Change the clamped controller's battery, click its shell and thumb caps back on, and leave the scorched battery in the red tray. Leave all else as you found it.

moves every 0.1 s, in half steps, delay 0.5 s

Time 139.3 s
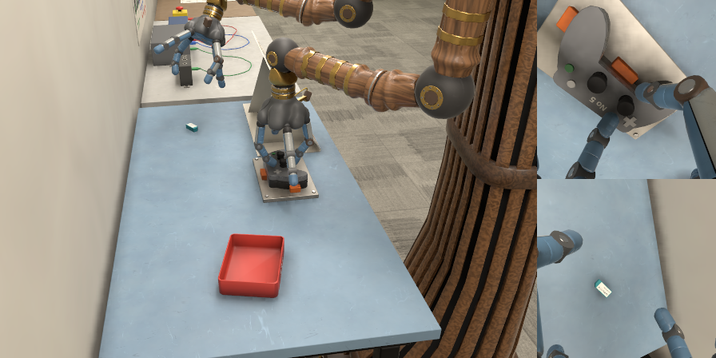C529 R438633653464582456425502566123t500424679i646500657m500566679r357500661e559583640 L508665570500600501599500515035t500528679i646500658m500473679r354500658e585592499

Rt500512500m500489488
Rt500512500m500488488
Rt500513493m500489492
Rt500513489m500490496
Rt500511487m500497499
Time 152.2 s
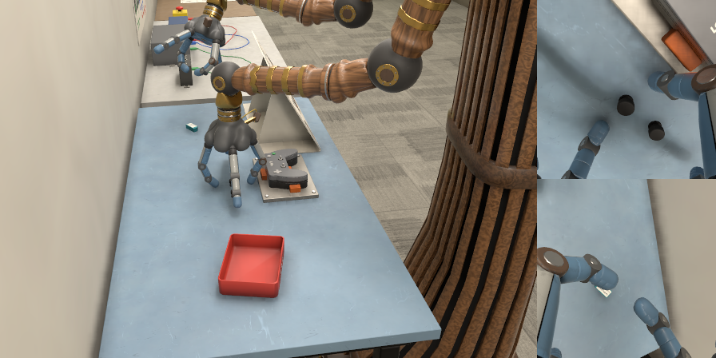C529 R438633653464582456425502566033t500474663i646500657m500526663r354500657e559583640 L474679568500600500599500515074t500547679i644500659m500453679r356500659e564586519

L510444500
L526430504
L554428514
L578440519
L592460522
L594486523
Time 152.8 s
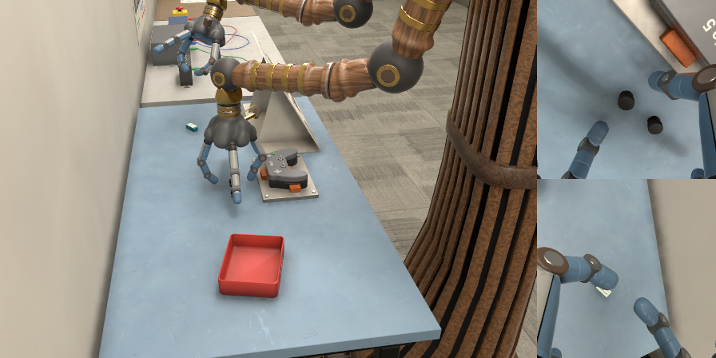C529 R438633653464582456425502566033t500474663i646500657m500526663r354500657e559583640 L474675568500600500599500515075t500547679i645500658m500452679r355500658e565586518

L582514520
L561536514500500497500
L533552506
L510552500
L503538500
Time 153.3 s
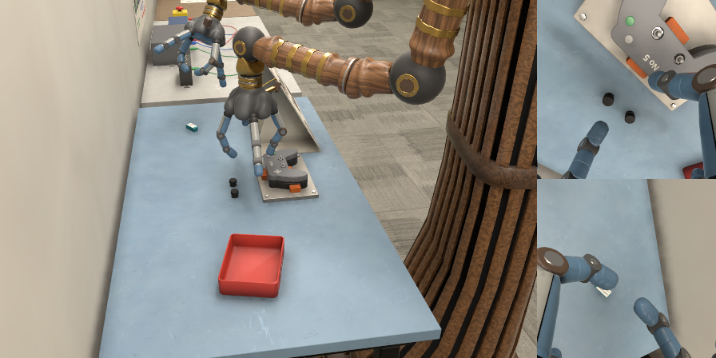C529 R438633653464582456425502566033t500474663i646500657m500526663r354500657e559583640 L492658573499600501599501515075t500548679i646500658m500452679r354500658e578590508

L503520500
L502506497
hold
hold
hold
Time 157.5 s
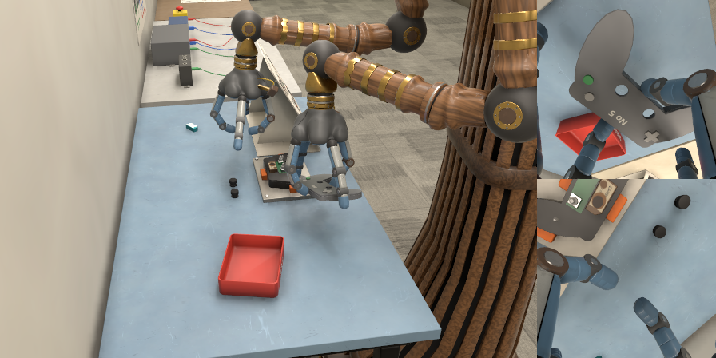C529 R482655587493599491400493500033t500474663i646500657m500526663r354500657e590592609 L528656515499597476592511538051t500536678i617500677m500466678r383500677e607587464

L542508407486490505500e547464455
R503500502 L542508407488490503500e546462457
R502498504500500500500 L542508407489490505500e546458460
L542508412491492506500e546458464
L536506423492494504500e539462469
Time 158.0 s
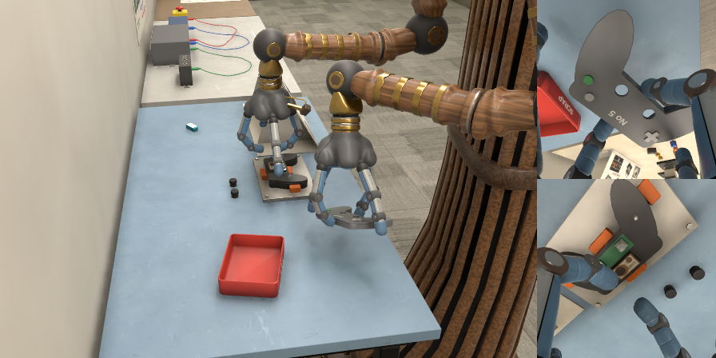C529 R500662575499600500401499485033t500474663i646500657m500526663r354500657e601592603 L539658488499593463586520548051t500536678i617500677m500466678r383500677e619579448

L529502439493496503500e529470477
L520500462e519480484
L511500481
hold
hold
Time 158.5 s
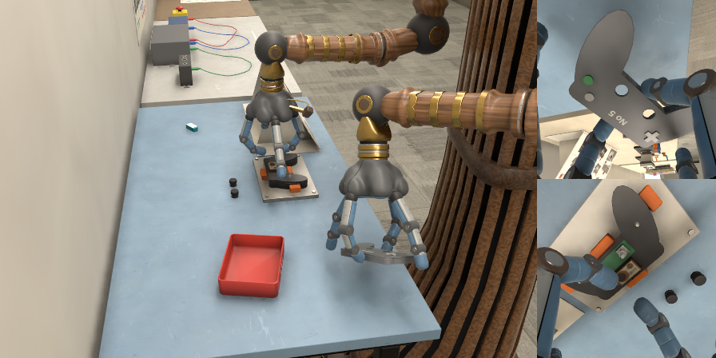C529 R501663574500600500401500485033t500474663i646500657m500526663r354500657e601591603 L551661459499588453579529554051t500536678i617500677m500466678r383500677e634566435

hold
hold
hold
hold
R502500504 L504498505
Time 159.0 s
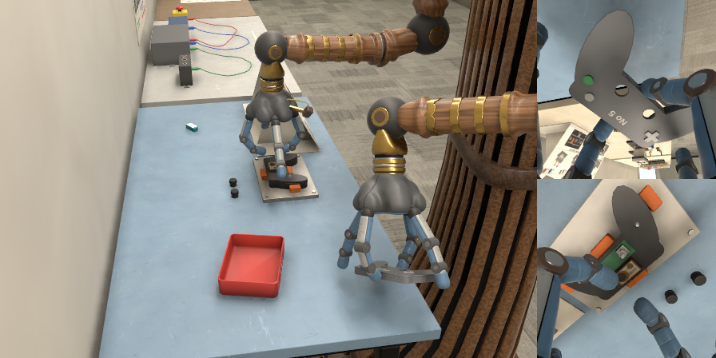C529 R500663574500600500401500485033t500474663i646500657m500526663r354500657e601591603 L555662451499587451578531554051t500536678i617500677m500466678r383500677e637563432

hold
R502500504 L502498504
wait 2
R500510503
R500524503
R500536503
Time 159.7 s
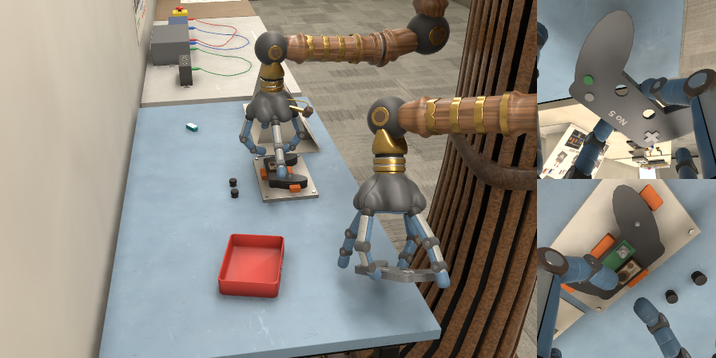C529 R501663575500600500401500485033t500474663i646500657m500526663r354500657e601591603 L555662451499587451578531554051t500536678i617500677m500466678r383500677e637563433

R500544503
R502538504
R503524502
R502510501
hold
hold
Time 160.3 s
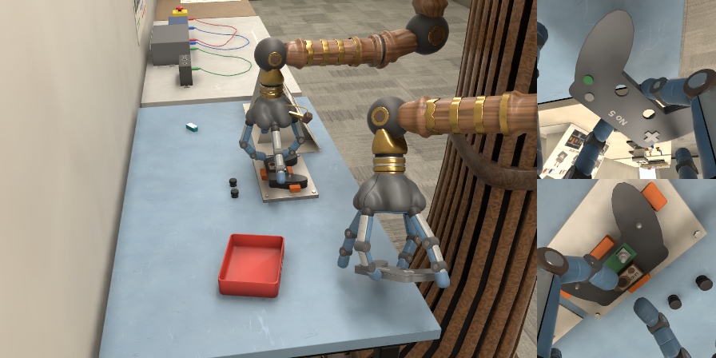C529 R500668575500600500401500485033t500474663i646500657m500526663r354500657e600592603 L555662451499587451578531554051t500536678i617500677m500466678r383500677e637563433

Rt500503500m500497500
Rt500505500m500495500
hold
Rt500505500m500495500
Rt500505500m500495500
Rt500505500m500495500
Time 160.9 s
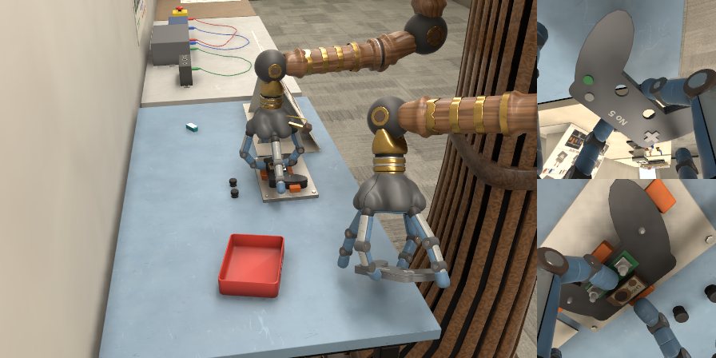C529 R500674575500600500401500485033t500474663i646500657m500526663r354500657e600592603 L555662451499587451578531554051t500536678i617500677m500466678r383500677e637563433

Rt500501500m500495500
Rt500502499i499500501m500497498r501500501
Rt500505496i495500505m500492494r504500504
Rt500509493i493500506m500487490r507500506
Rt500510492i492500506m500486489r508500507
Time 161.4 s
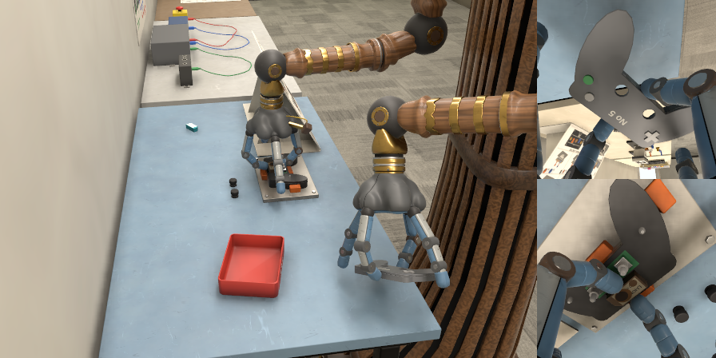C529 R500674575500600500401500485018t500481663i646500657m500519663r354500657e600592603 L555662451499587451578531554051t500536678i617500677m500466678r383500677e637563433

R502490501t500510493i492500506m500486490r510500508
R502478501i492500506r508500506
R502462501i492500505r507500505
R498448499499502502500i492500505
R485448479495508504500i492500505r503500502
R469456458491516509500i492500505r502500501
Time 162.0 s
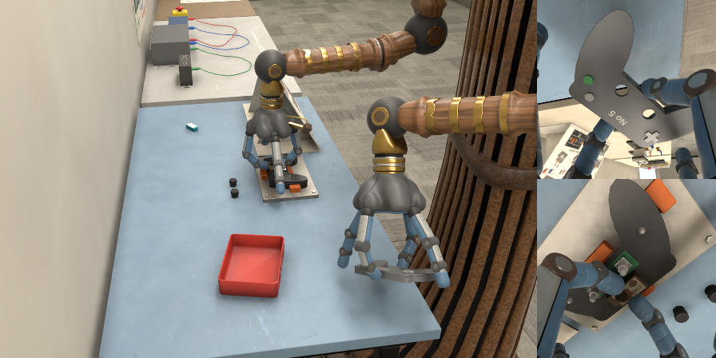C529 R500674575500600500401500485015t500483662i640500663m500517662r361500664e600592603 L555662451499587451578531554051t500536678i617500677m500466678r383500677e637563433

R456468438485524514500i491500505r502500501
R450478422479530519500i492500504r502500501
R453486412474532518500i494500503r504500502
R459492406474534516500i495500502r504500502
R469496403473538513500r505500502
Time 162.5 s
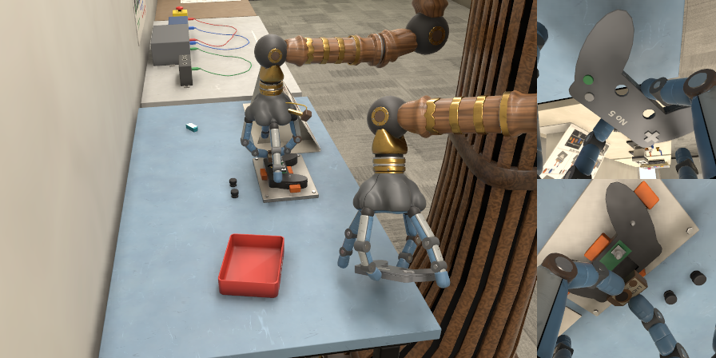C529 R499663573498600498401498488015t500483662i628500671m500517662r370500670e600592603 L555662451499587451578531554051t500536678i617500677m500466678r383500677e637563433

R481500400477540508500r505500502
R490504397482540502500r505500502
R500506397484540496500r506500503 L500498503500498500500
R510506404490538490500
R517508408494534484500
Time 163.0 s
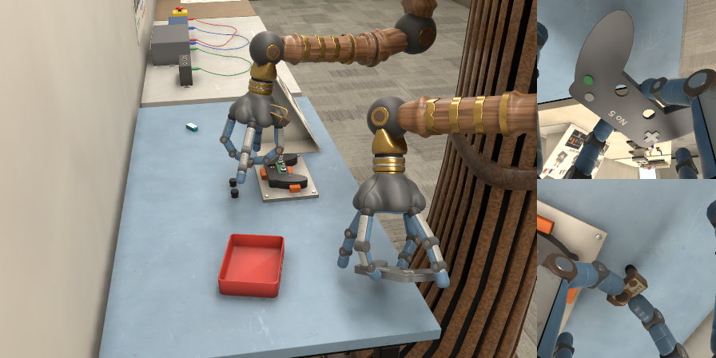C529 R485658550481597483403484518015t500483662i618500676m500517662r375500673e593592606 L555662451499587451578531554051t500536678i617500677m500466678r383500677e637563433

R518508417498530482500e388474488
R521506424503526482500e391466473
R521504429506524482500e398460456
R519504430507524480500e410456437
R517506428508522481500e423452422
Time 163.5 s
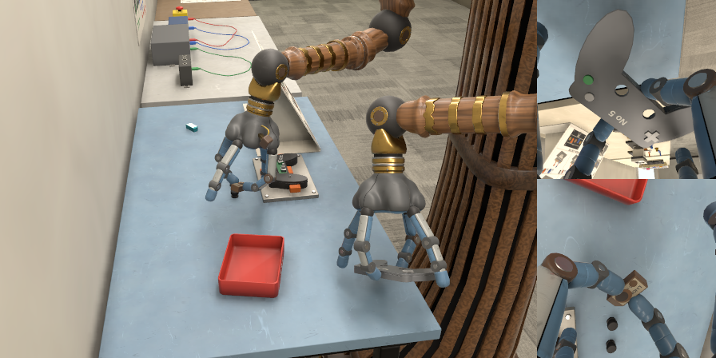C529 R482659519475595480420491559015t500483662i615500677m500517663r383500677e569589608 L555662452499587451578531555051t500536678i617500677m500466678r383500677e637564433

R517506428508520481500e435446409
R513504428509520484500
R508502424508518486500
R506500440504512491500
R503498462501508496500 L503498502
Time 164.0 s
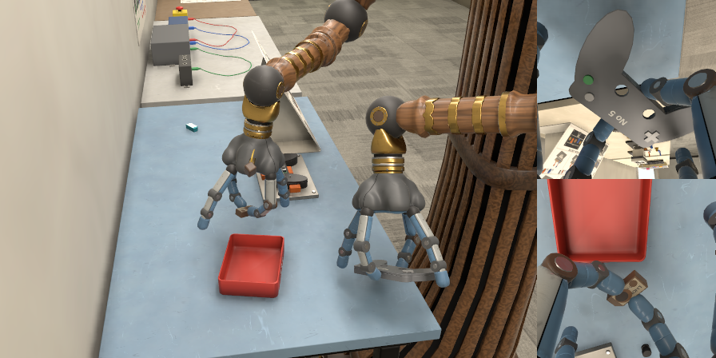C529 R487662500486599490436499577015t500483662i615500677m500517663r384500677e546581599 L555662452499587451578531555051t500536678i617500677m500466678r383500677e637564433

R502498484
hold
hold
hold
Rt500509494i504500497r497500498
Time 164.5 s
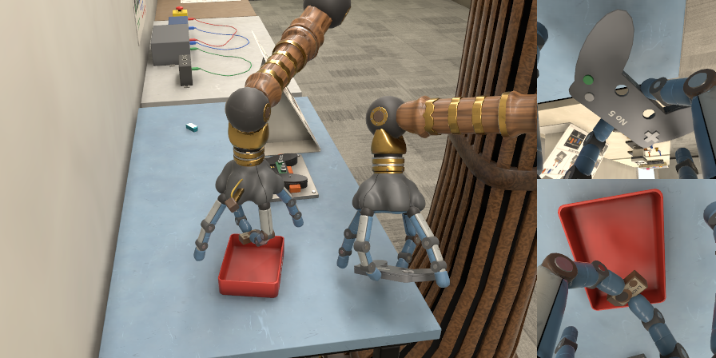C529 R489664481499600500450499587015t500483662i615500677m500517663r384500677e533565572 L555662451499587451578531555051t500536678i617500677m500466678r383500677e637563433

Ri505500497
Ri507500496r496500497
Ri509500495r495500497
Ri508500496r494500496
Ri508500496r493500496
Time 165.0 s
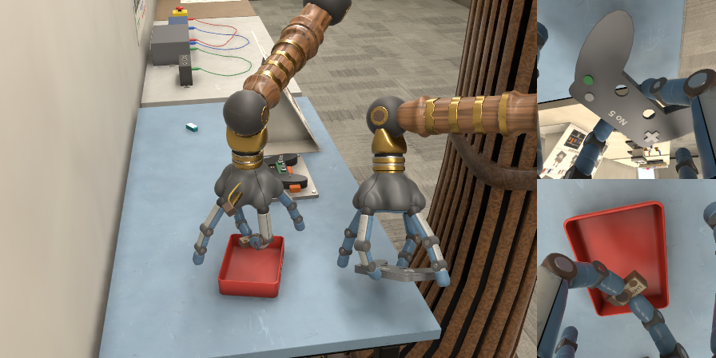C529 R489664478500600500452500588015t500483662i615500677m500517663r384500677e533564569 L555661452499587451578531555051t500536678i617500677m500466678r383500677e637563433

Ri507500496r493500496
Rr493500496
hold
hold
R503508502
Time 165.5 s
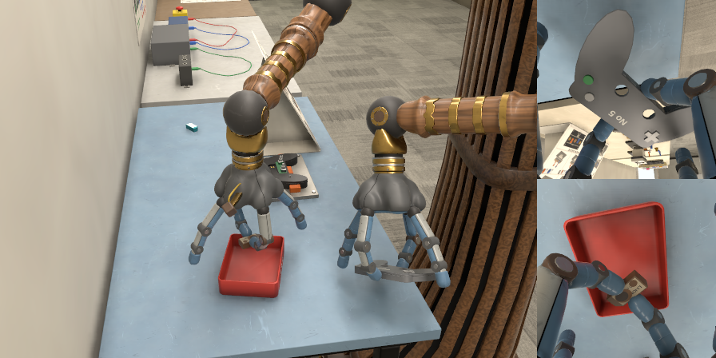C529 R489664478500600499452500587015t500483663i625500671m500517663r378500673e533564569 L555662452499587451578531555051t500536678i617500677m500466678r383500677e637563433

R504520501
R504536498
R504550498
R503552500
R503548502
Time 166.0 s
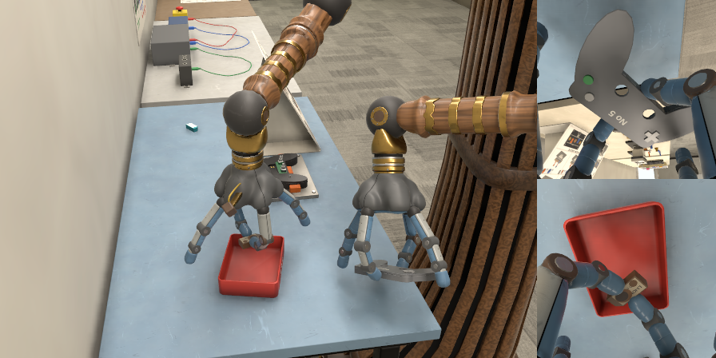C529 R489664478500600499452500587015t500483663i632500668m500517663r370500668e533564569 L555662452499587451578531555051t500536678i617500677m500466678r383500677e637563433

R500532503
R502520504
hold
R505500504
hold
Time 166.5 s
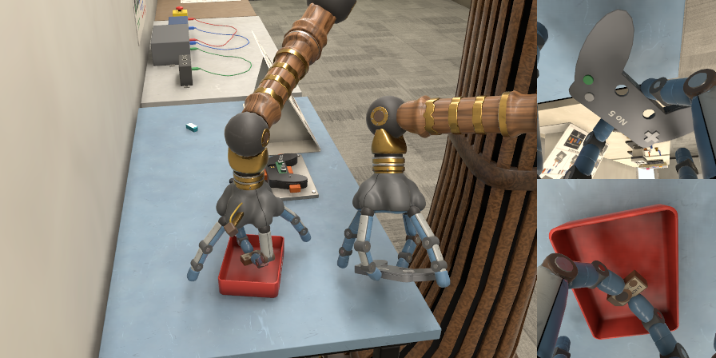C529 R490676478500600500452500587015t500483663i632500668m500517663r370500668e535560560 L555662452499587451578531555051t500536678i617500677m500466678r383500677e637563433

hold
Rt500505497i502500499m500493495r498500498
Rt500500501i500499500m500499500r500499500
Rt500499500i499500500m500501500r501500500
Rt500498500i499500501m500502500r501500501
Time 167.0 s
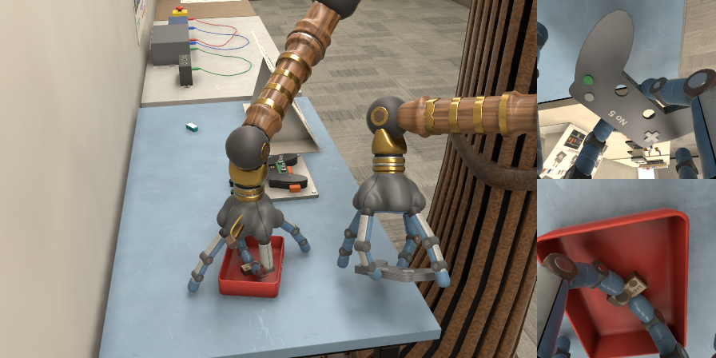C529 R490681477500600499452500587015t500483662i632500668m500517662r370500668e537557555 L555662452499587451578531555051t500536678i617500677m500466678r383500677e637563433

Rt500497500m500502500
Rt500497500m500503500
Rt500492500i505500496m500508500r494500496
Ri509500493m500507500r492500495
Rt500496500i510500493m500505500r491500495
Rt500499500i509500494r493500496
R502490504r493500495
R502478504i503500498r495500496
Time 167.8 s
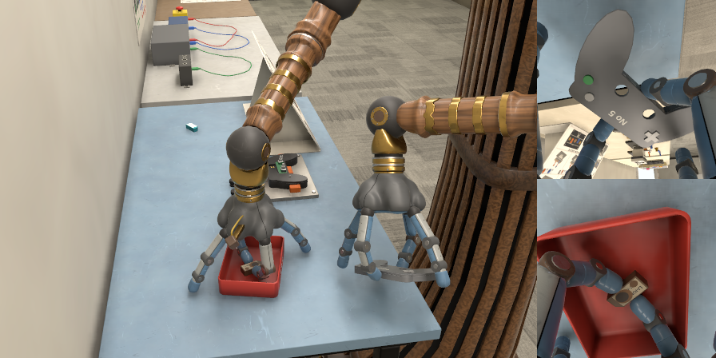C529 R490681477500600500452500587021t500480663i632500668m500520663r370500668e537557555 L555662452499587451578531555051t500536678i617500677m500466678r383500677e637563433

R502460504
R502438504r498500498
R498432513499502502500e483522557
R493440527494504505500i502500498e489532573
R490446537490506507500r497500497
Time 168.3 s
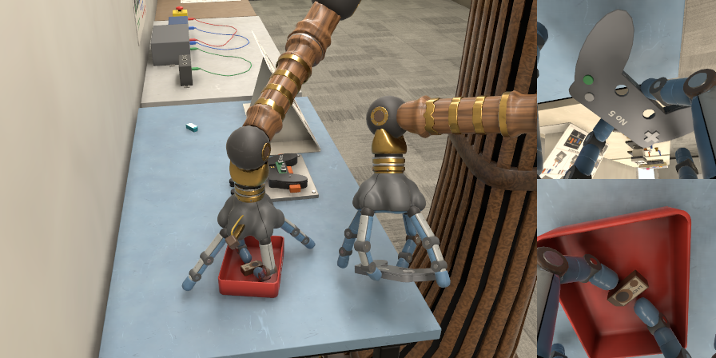C529 R490681477500600499452500587033t500474663i645500659m500527663r358500661e537558556 L555662452499587451578531555051t500536678i617500677m500466678r383500677e637563433

R485452551489508509500r497500497
R478462565485508514500i503500497
R473468575483510517500
R469472581482512519500
R465474586482514519500
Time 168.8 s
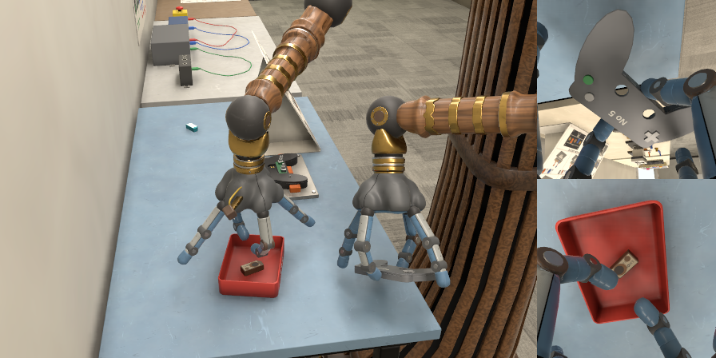C529 R488664481496600495453502588034t500474663i644500659m500527663r356500660e535569579 L555662452499587452578531555051t500536678i617500677m500466678r383500677e637563433

R461476592482516522500
R457478597485516524500r496500496
R456482599488518523500
R453486599491518523500
R450488600493518520500
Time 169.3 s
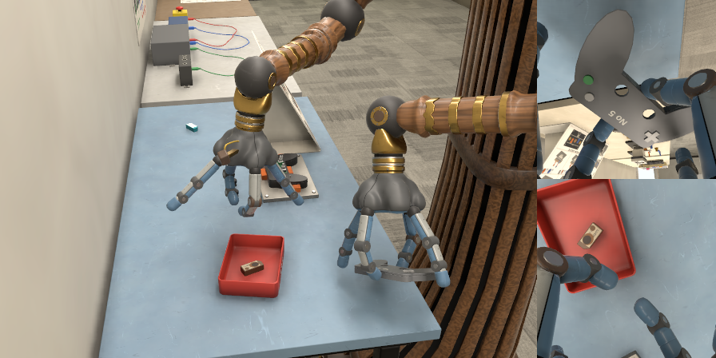C529 R481655497483597482460510591034t500474663i644500660m500527663r357500660e548582599 L555661452499587451578531555051t500536678i617500677m500466678r383500677e637563433

R450490600494518515500
R452492601495520511500 Lt500470484i499500500m500542475r501500500
R455490600493520507500
R459490601492518501500
R460488604492518497500
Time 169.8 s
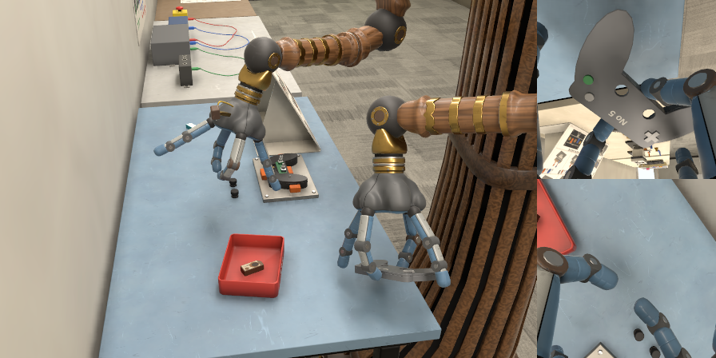C529 R468648523460587472472517594034t500474663i644500660m500527663r357500660e577591608 L555661452499587451578531555051t500536678i617500677m500466678r383500677e637563433

R460488604491520491500
R462490604491520489500
R464492605492520487500
R467492604494520484500
R468492605494522481500
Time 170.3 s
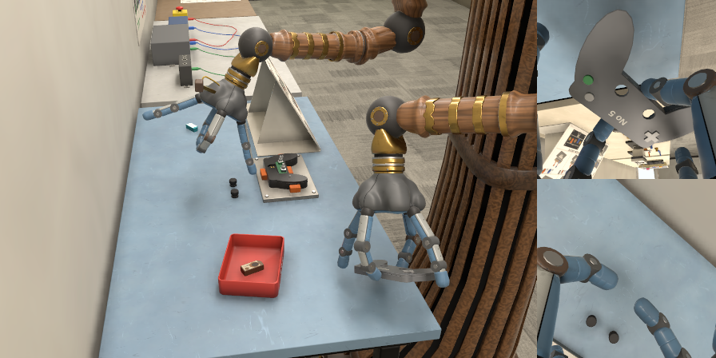C529 R455645551449582474487523597034t500474663i644500660m500527663r357500660e587592608 L555662452499587451578531555051t500536678i616500677m500465678r384500677e637563433

R470494607495524479500e442490539
R473498606500524480500e441488544
R476502608502524480500
R480506606504526478500
R482510608506528477500
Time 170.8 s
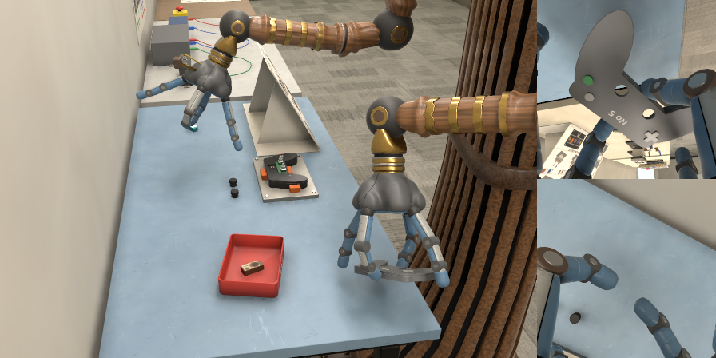C529 R444643580454586477509531595034t500474663i644500660m500527663r357500660e579591613 L555662452499587451578531555051t500536678i616500677m500465678r384500677e637563433

R483516606506528477500
R488524605506526477500
R492532603508526479500
R496538601508526479500
R501546594505524479500
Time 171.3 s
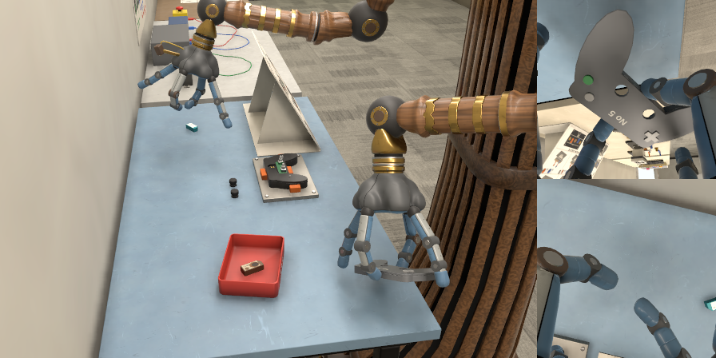C529 R437644610467593485537527589034t500474663i644500660m500527663r357500660e564588624 L555661452499587451578531555051t500536678i616500677m500465678r384500677e637563433

R503556591504522481500e443462538
R503560578503516485500e445462535
R502560563503512490500e448464524
R501548540502508494500e461472514
R499532522e475484507
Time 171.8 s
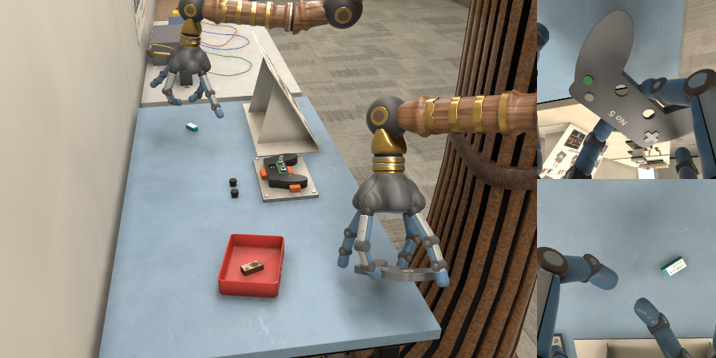C529 R435653640486599497563511577034t500474663i644500660m500527663r357500660e548581634 L555661452499587451578531555051t500536678i616500677m500465678r384500677e637563433

R503516507
hold
R503498500
R500498500500500500500
hold
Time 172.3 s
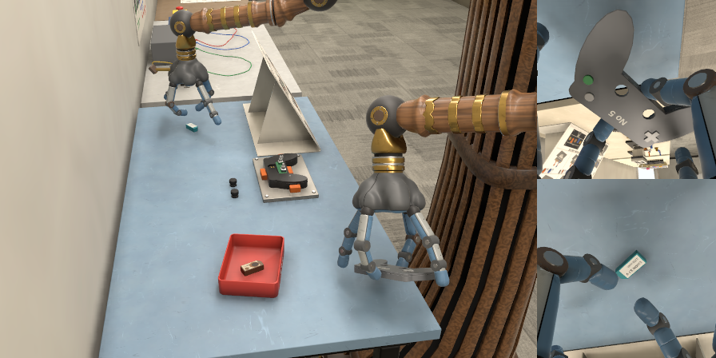C529 R435670660500600499575500566034t500474663i644500660m500527663r357500660e533570642 L555661452499587451578531555051t500536678i616500677m500465678r384500677e637563433

hold
R501506498
R500516497500498500500
R500528497
R501542498
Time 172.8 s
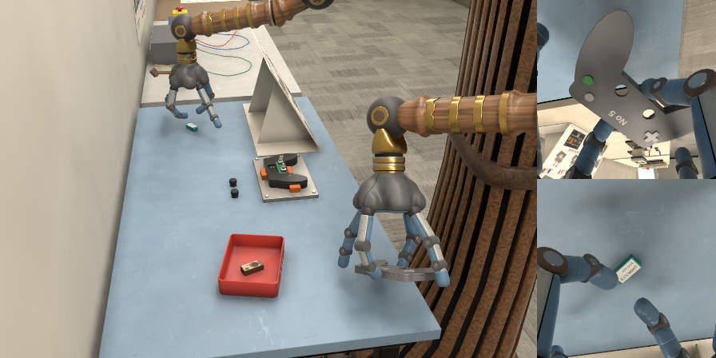C529 R435671660500600500575500566034t500474663i644500660m500527663r357500660e533570642 L555661452499587451578531555051t500536678i616500677m500465678r384500677e637563433

R502540501
R502526501
R503512500
R503502500
hold
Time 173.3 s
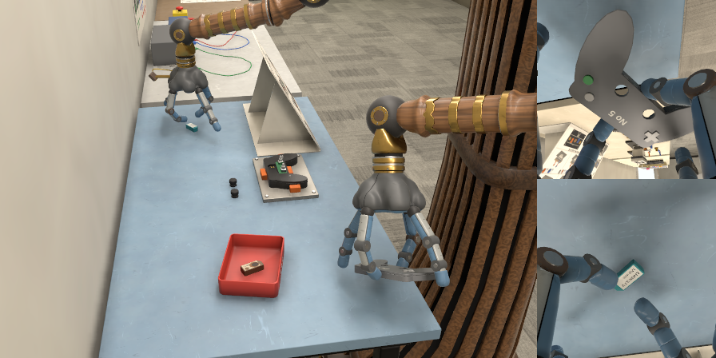C529 R434675660500600500574500567034t500474663i644500660m500527663r357500660e530569642 L555661452499587451578531555051t500536678i616500677m500465678r384500677e637563433

hold
hold
hold
hold
R501498498
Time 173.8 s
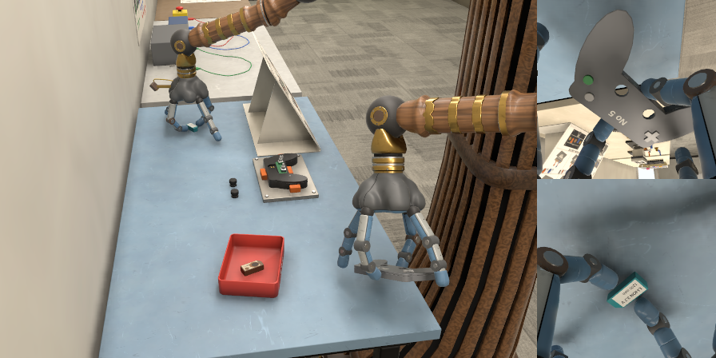C529 R434682660500600500574500567034t500474663i644500660m500527663r357500660e526566641 L555661452499587451578531555051t500536678i616500677m500465678r384500677e637563433

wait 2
Rt500501500i502500498m500499500r497500498
Rt500507500m500494500
Rt500508500m500492500
Rt500503499i502500498m500496498r501500500
Rt500501500i503500497m500498500r499500499
